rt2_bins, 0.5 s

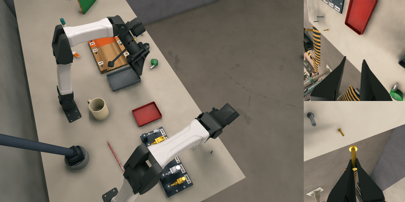R 528 -202 955, 45 41 -79, -11 91 41, 9. L 429 164 993, 19 -61 -77, -3 78 -63, 34. Camera 178 -439 1779, 24 47 -85, 85 -52 -4

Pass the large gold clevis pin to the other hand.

0 115 149 145 193 110 118 255 141 76 141 59 110 137 141
